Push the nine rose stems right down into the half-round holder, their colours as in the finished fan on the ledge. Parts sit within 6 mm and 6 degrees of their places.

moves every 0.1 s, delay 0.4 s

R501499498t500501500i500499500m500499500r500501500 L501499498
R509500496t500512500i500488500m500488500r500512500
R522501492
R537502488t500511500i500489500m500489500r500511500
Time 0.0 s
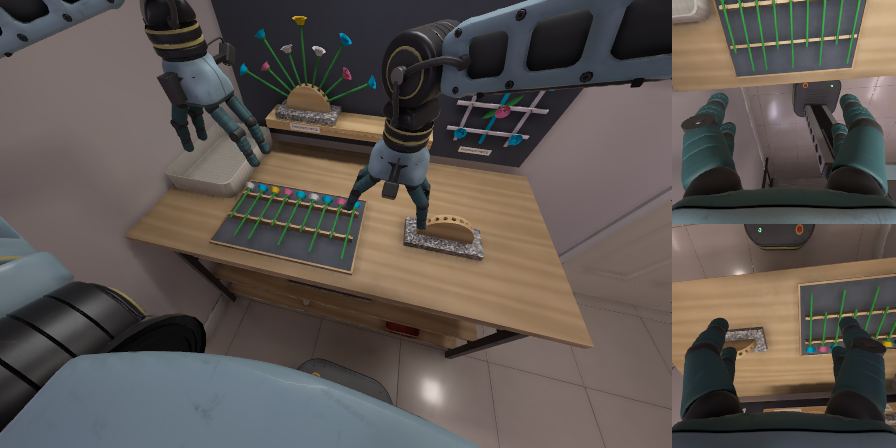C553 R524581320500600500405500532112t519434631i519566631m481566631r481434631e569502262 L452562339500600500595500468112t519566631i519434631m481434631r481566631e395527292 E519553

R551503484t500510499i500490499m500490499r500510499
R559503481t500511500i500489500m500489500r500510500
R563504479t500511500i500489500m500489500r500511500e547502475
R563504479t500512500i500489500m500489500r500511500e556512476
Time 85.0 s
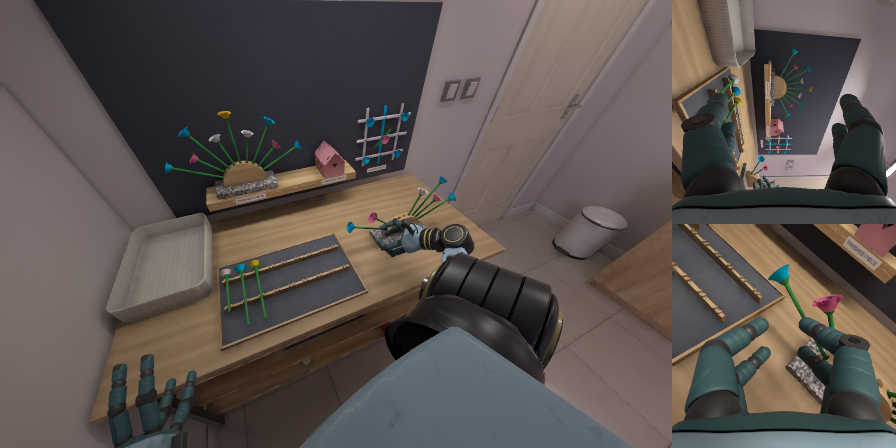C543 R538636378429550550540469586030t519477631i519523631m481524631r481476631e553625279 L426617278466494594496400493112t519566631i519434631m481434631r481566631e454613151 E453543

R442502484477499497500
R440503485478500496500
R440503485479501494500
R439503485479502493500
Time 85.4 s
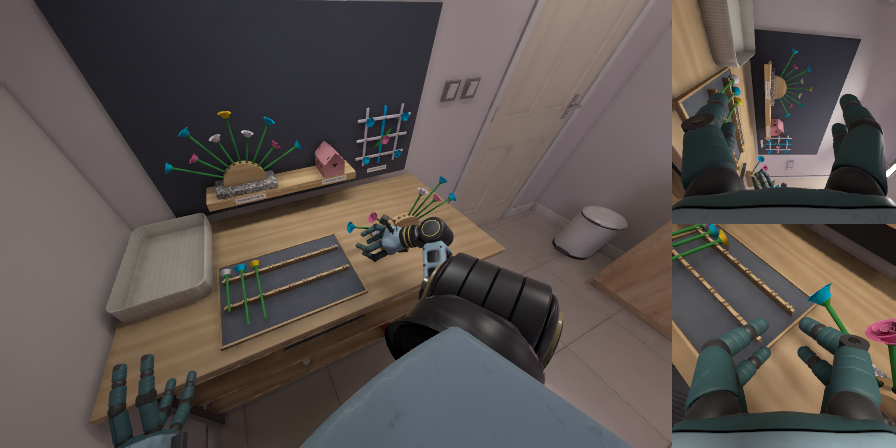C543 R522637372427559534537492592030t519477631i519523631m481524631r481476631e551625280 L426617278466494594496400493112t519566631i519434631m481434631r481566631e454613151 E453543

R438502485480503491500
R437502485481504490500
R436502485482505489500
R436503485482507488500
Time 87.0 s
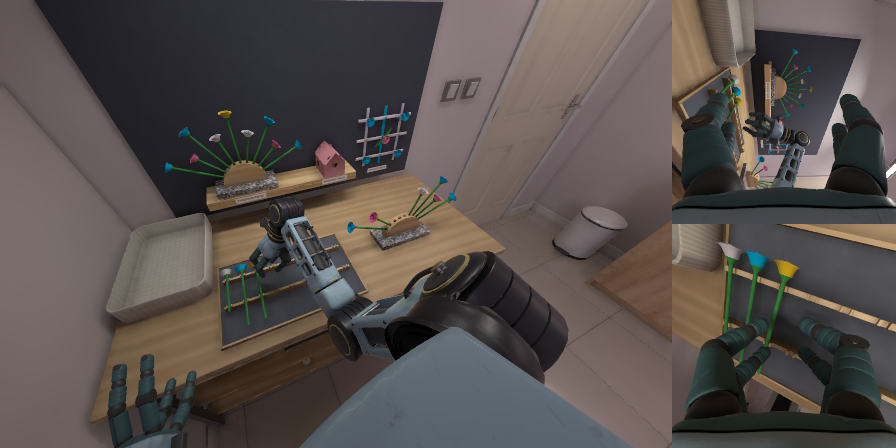C543 R447643353464593492573533560030t519477631i519523631m481524631r481476631e510617299 L426617278466494594496400493112t519566631i519434631m481434631r481566631e455612151 E453543

R489507496499507496500
hold
hold
hold
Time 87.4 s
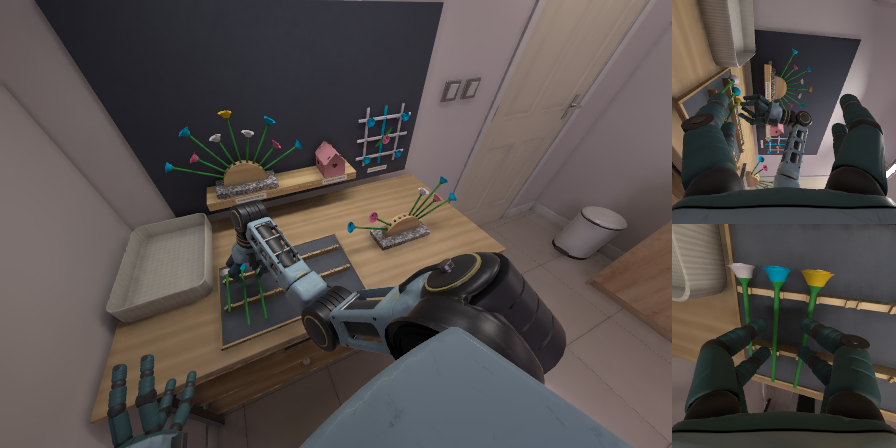C543 R434646350477597491586525544030t519477631i519523631m481524631r481476631e499609301 L426617278466494594496400493112t519566631i519434631m481434631r481566631e455612151 E453543

hold
hold
hold
R502508493t500504500i500495500m500495500r500505500
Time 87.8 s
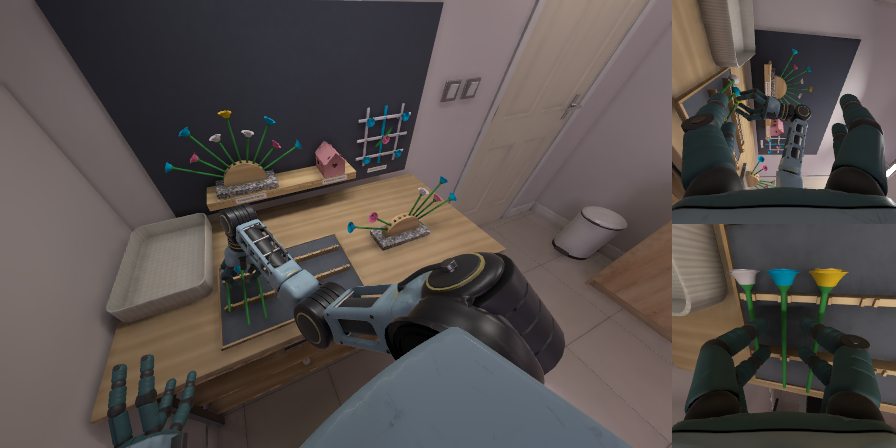C543 R431648349480598491590522538030t519477631i519523631m481524631r481476631e496607301 L426617278466494594496400493112t519566631i519434631m481434631r481566631e455612151 E453543

R502517487
R501523485t500504500i500495500m500495500
R500522487t500504500i500495500m500495500r500505500
R500517492t500504500i500495500m500495500r500505500
R500511496t500504500i500495500m500495500
Rt500504500i500495500m500495500r500505500
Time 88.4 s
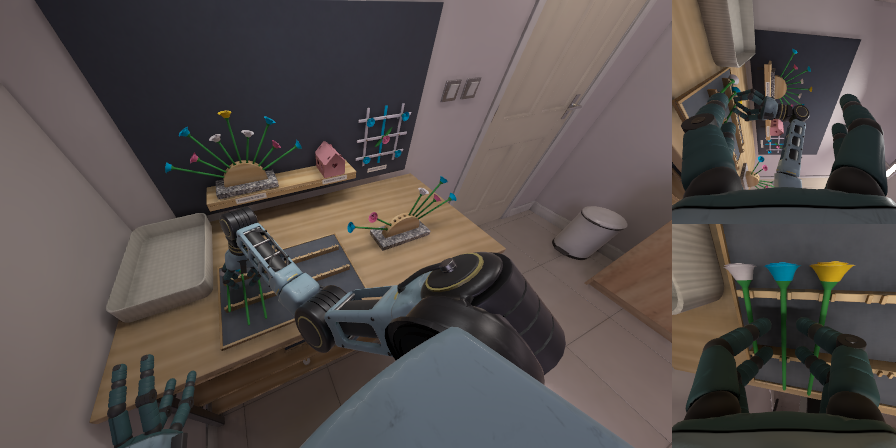C543 R431651347480598491590522538023t519480631i519519631m481520631r481480631e497608300 L426617278466494594496400493112t519566631i519434631m481434631r481566631e455612151 E453543

Rt500504500i500495500m500495500r500504500
Rt500504500i500495500m500495500r500504500
R501498499t500504500i500495500m500495500r500505500
R501491499t500504500i500495500m500495500
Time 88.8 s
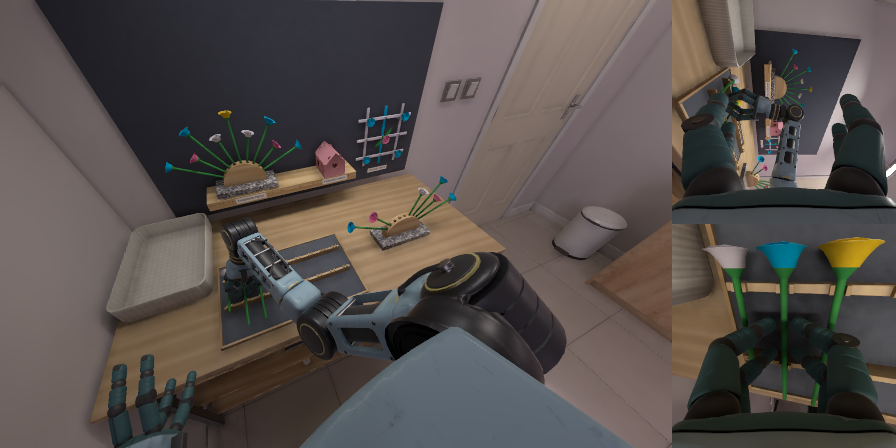C543 R431656344480598491590522538013t519484631i519514631m481515631r481485631e498610298 L426617278466494594496400493112t519566631i519434631m481434631r481566631e455612151 E453543

R502484500t500504500i500500499m500499500r500502500
R508477504501497501500t500501499i500496498m500496498r500503498
R516474508503493503500i500495498
R527474513507488505500i500494498
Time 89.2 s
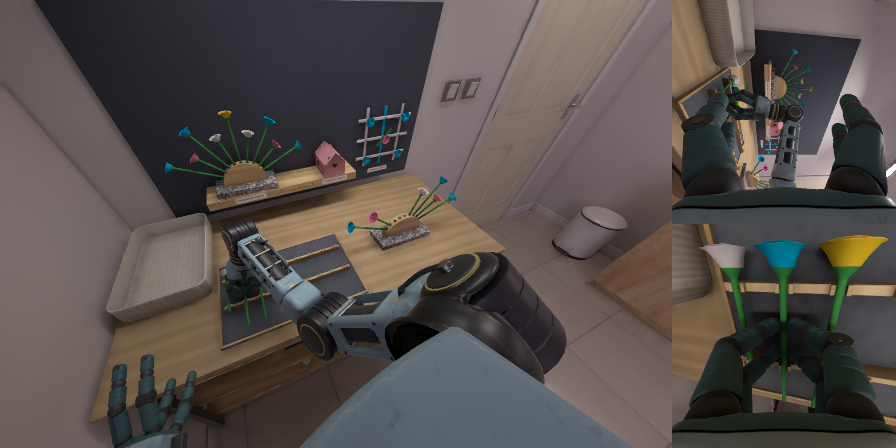C543 R431657344480598491590522538005t519489631i519510632m481510631r481489631e498610297 L426617278466494594496400493112t519566631i519434631m481434631r481566631e455612151 E453543

R535477517510484508500i500496499r500503499
R541479519513481509500
R545481521514480510500
R548482521516480511500
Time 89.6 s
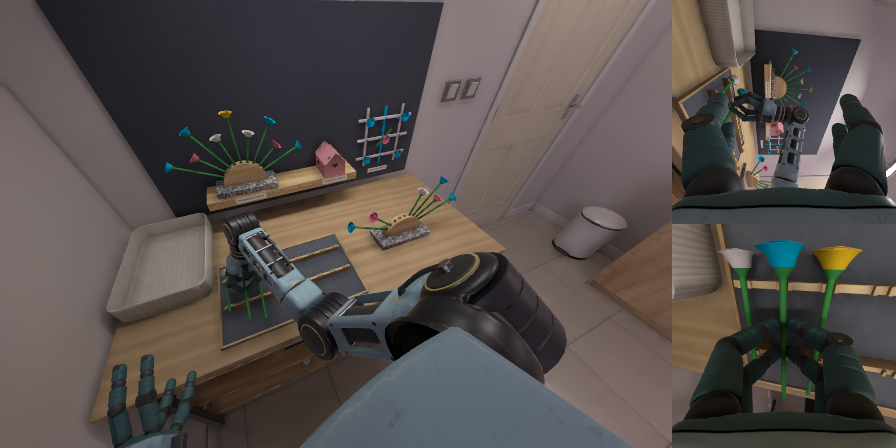C543 R433650346478597492588523542004t519489631i519509631m481509631r481489631e498611297 L426617278466494594496400492112t519566631i519434631m481434631r481566631e455612151 E453543

R551483522516481512500
R554483522517482513500
R556483522518484514500
R559483522519486514500
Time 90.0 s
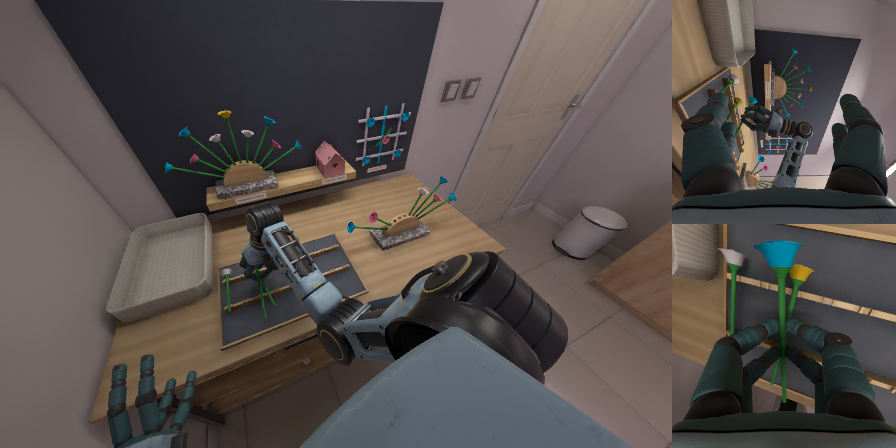C543 R444644352470595500576524560004t519489631i519509631m481509631r481489631e507616297 L426617278466494594496400492112t519566631i519434631m481434631r481566631e454612151 E453543

R561483523520487514500
R563482522520489514500
R565482522521491515500
R567482522522493514500
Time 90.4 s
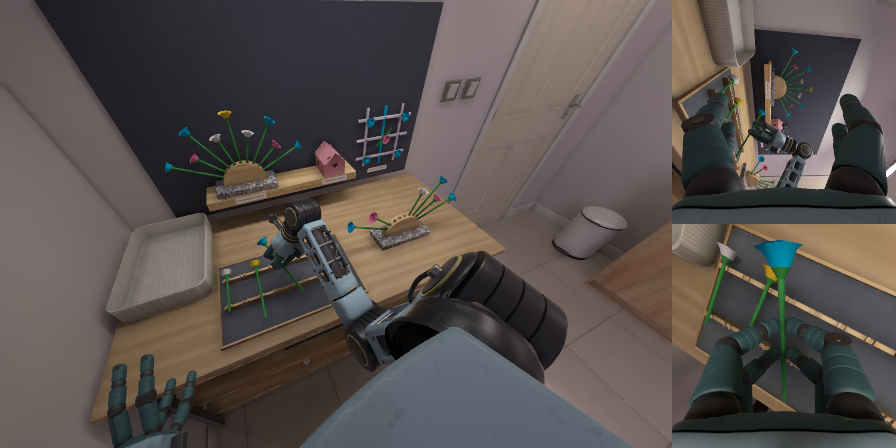C543 R460639359456589510560522577003t519489631i519509631m481509631r481489631e520622296 L426617278466494594496400493112t519566631i519434631m481434631r481566631e454612151 E453543

R567482521523496514500
R567482521523498513500
R567482520523501512500
R567481520524503511500
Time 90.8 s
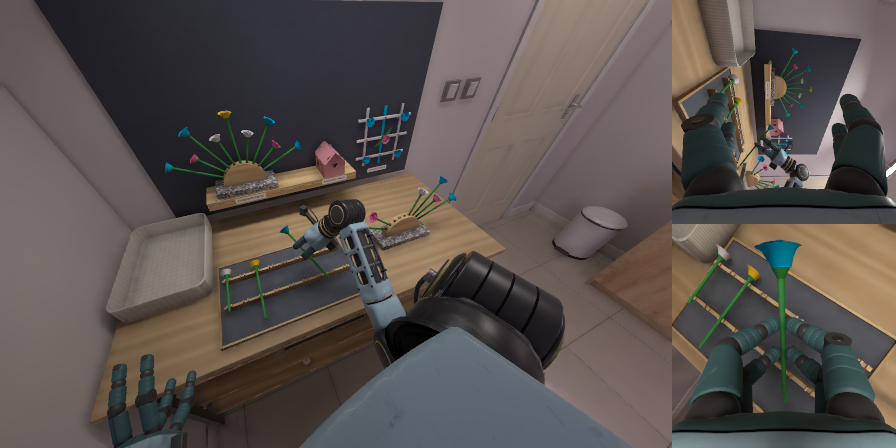C543 R478633366441578521548513587003t519489631i519508631m481509631r481489631e534625292 L426617278466494594496400493112t519566631i519434631m481434631r481566631e454612151 E453543

R567482519525505510500
R566482518525507509500
R564482518525509507500
R561482518525511506500
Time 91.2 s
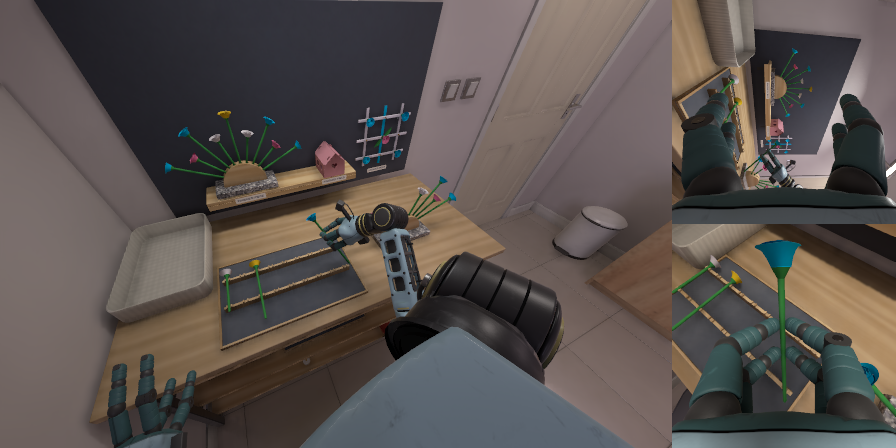C543 R498628373430562536544498590003t519489631i519508631m481509631r481489631e545626285 L426617278466494594496400493112t519566631i519434631m481434631r481566631e454613151 E453543

R559483519525512504500
R555484520525513502500
R551485523525514500500
R542488529524515499500
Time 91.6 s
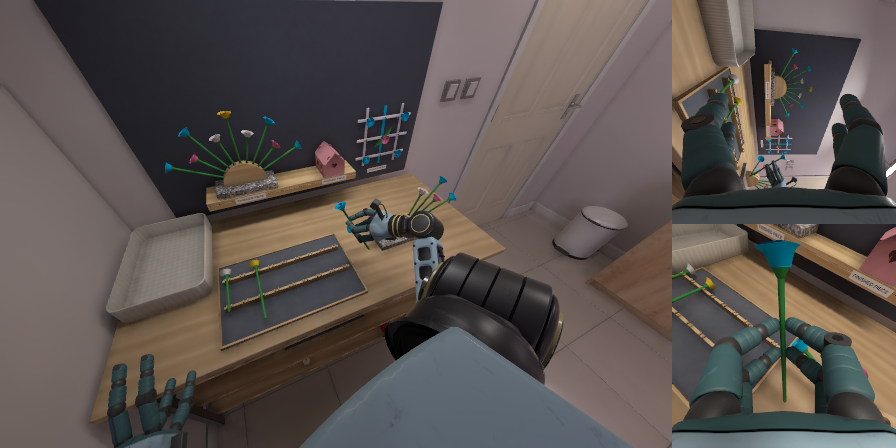C543 R517621379428543554551480584003t519489631i519508631m481509631r481489631e550625279 L426617278466494594496400493112t519566631i519434631m481434631r481566631e454613151 E453543

R531491534523515498500i500498499m500498499
R516496534517512498500
R503500529511508498500
R497502519
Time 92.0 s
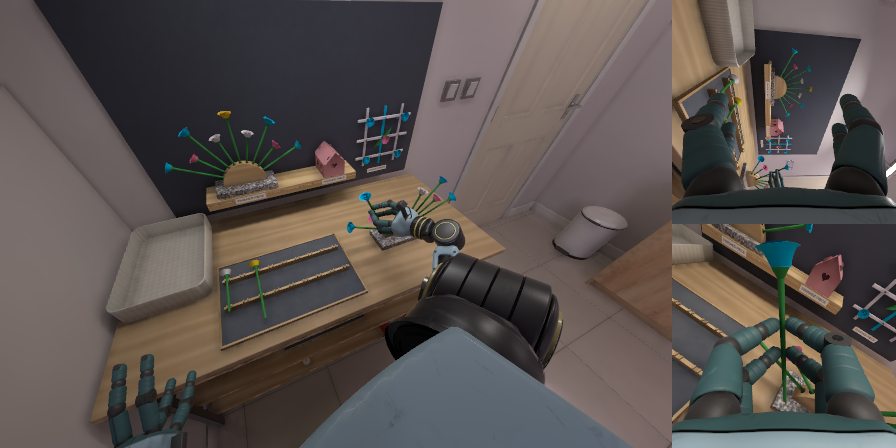C543 R534616386435525572561461569003t519489631i519508631m481509631r481489631e550625276 L426617278466494594496400493112t519566631i519434631m481434631r481566631e454613151 E453543

hold
R498500504501501500500
hold
hold
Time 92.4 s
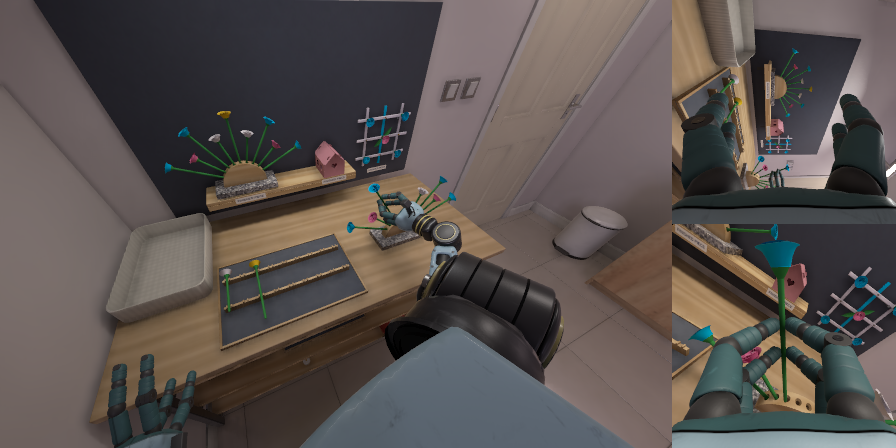C543 R540614396444512582568449553003t519489631i519508631m481509631r481490631e546626280 L426617278466494594496400493112t519566631i519434631m481434631r481566631e454613151 E453543

hold
hold
hold
hold
R499499498
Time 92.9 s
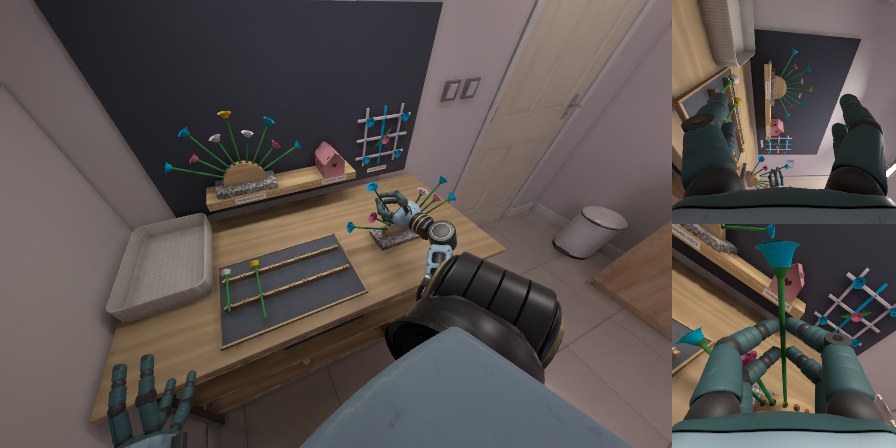C543 R539615398445511583568448552003t519489631i519508631m481509631r481490631e545626282 L426617278466494594496400493112t519566631i519434631m481434631r481566631e454613151 E453543

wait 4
R503504502500499502500
R506509504500499503500
R509514505
R510517505
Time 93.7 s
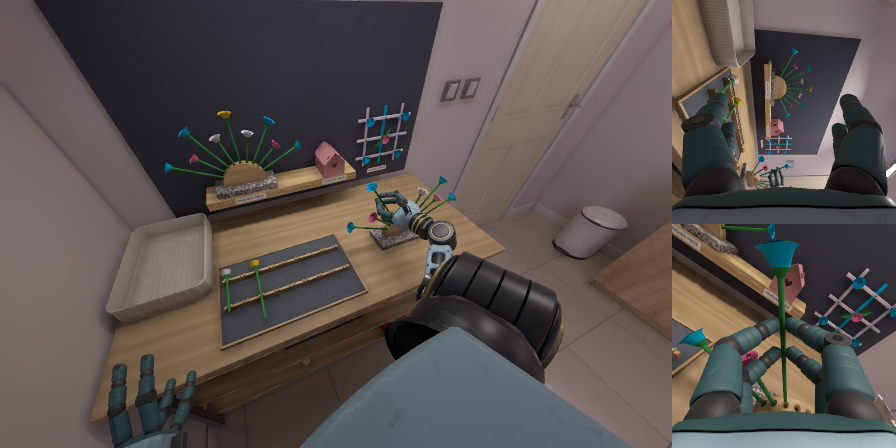C543 R539615398445511583568448552003t519489631i519508631m481509631r481490631e545626282 L426617278466494594496400493112t519566631i519434631m481434631r481566631e454613151 E453543

R511520504501500500500
R511522503501500498500
R510522503501500497500
R509520502501500497500
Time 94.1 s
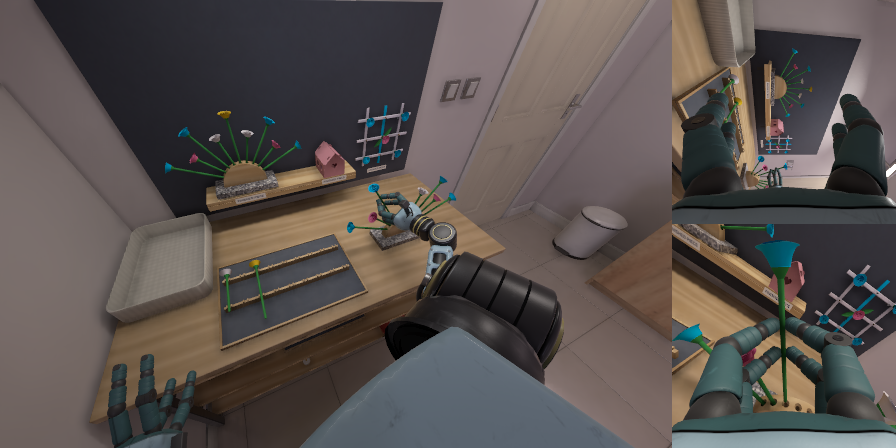C543 R540617399444510583569450552003t519489631i519508631m481509631r481490631e546626283 L426617278466494594496400493112t519566631i519434631m481434631r481566631e454613151 E453543

R506514502
hold
hold
R500501499500500499500
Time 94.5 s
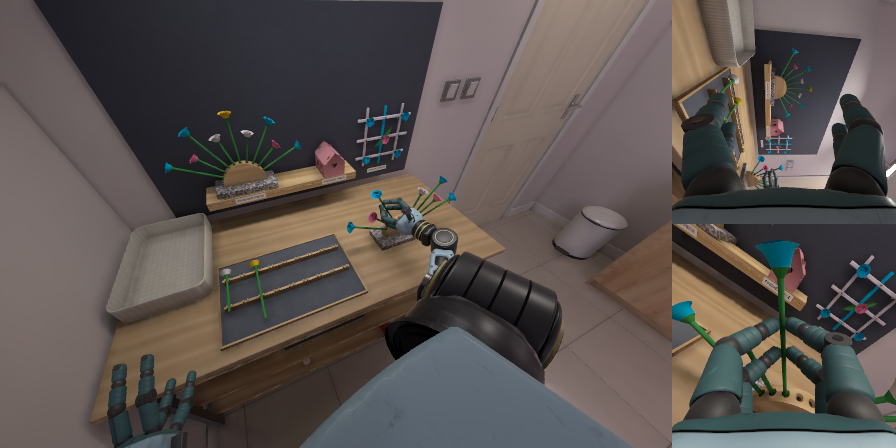C543 R544624400444510582568448552003t519489630i519508631m481509631r481490631e546626284 L426617278466494594496400493112t519566631i519434631m481434631r481566631e454613151 E453543

hold
hold
R500499499m500499500r500502500
R500498499t500501500i500499500r500501500
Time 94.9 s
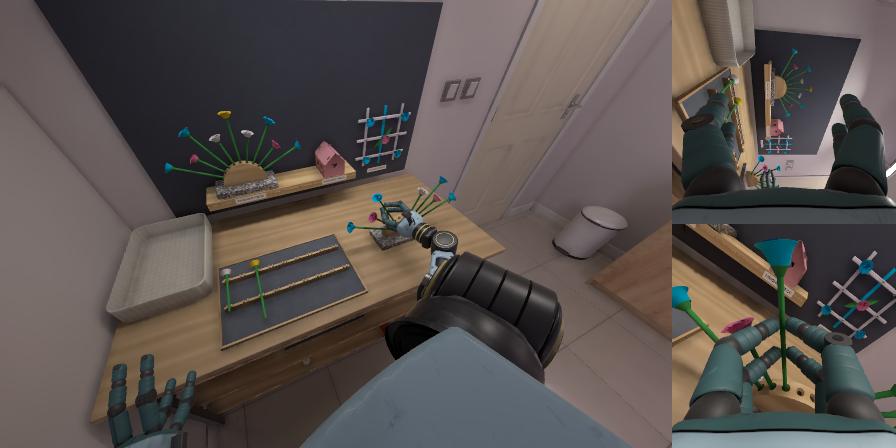C543 R545626401444510583567447552003t519489630i519508631m481509631r481490631e547626285 L426617278466494594496400493112t519566631i519434631m481434631r481566631e454613151 E453543

Rt500499500i500501500m500501500r500499500
Rt500496500i500503500m500503500r500497500
Rt500494500i500505500m500505500r500494500
R500499498t500488500i500514500m500513500r500488500
R502498494t500491500
R505498487499499500500
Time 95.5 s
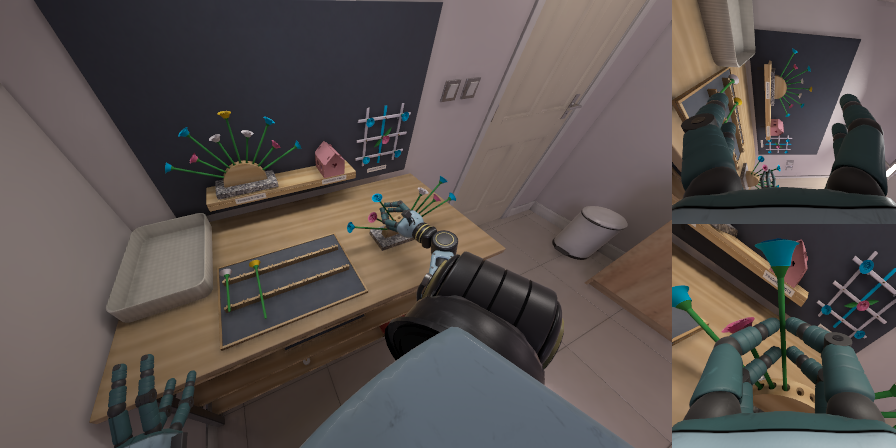C543 R545626401444511583567447552004t519489631i519509631m481510631r481489631e547626284 L426617278466494594496400493112t519566631i519434631m481434631r481566631e454613151 E453543

R506499477493496500500
R504499469487492501500
R496501465482489500500e520496484
R486502464479487500500
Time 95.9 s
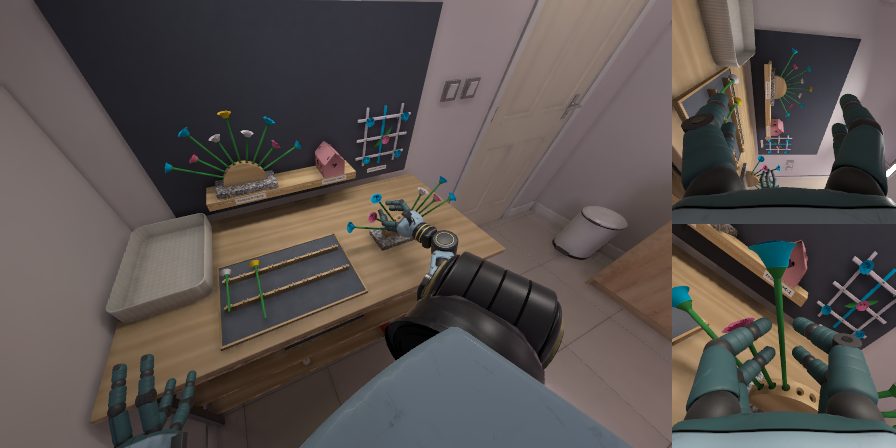C543 R545626400444511582567447552025t519478631i519519631m481519631r481480631e547626284 L426617278466494594496400493112t519566631i519434631m481434631r481566631e454613151 E453543

R475504467477487499500
R467506469476486498500
R460507473476487497500
R456507475476487496500
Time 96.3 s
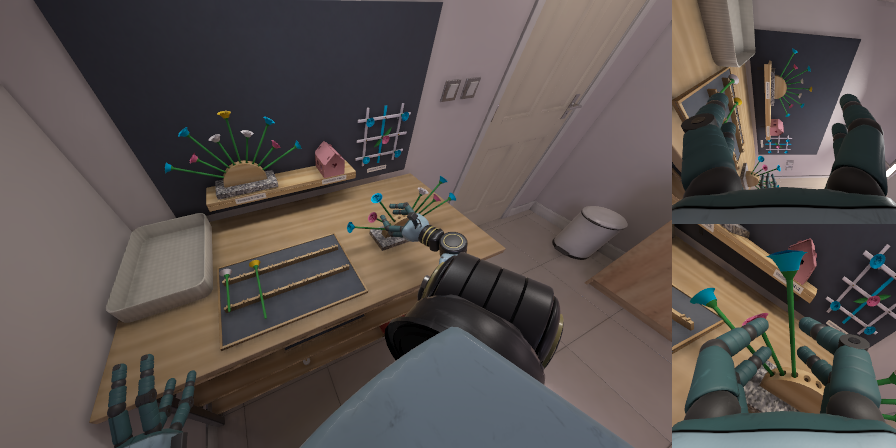C543 R546626393440518578564452561030t519477631i519523631m481523631r481477631e551625279 L426617278466494594496400493112t519566631i519434631m481434631r481566631e454613151 E453543

R452507477476488495500
R449507478476488493500
R446507479476489492500
R444508480477490491500
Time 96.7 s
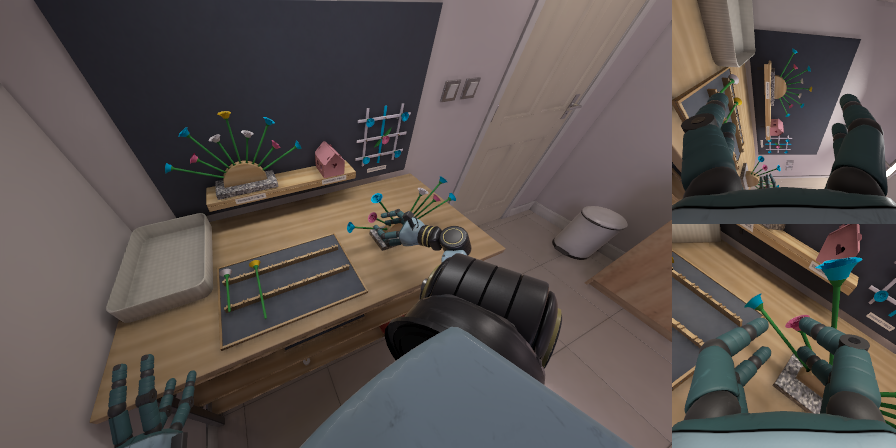C543 R537628383431536562554468578031t519476631i519523631m481523631r481477631e556624276 L426617278466494594496400492112t519566631i519434631m481434631r481566631e454613151 E453543

R442507481478491491500
R441507481479493490500e491500529
R440506481480494489500e486501531
R439507481481496488500
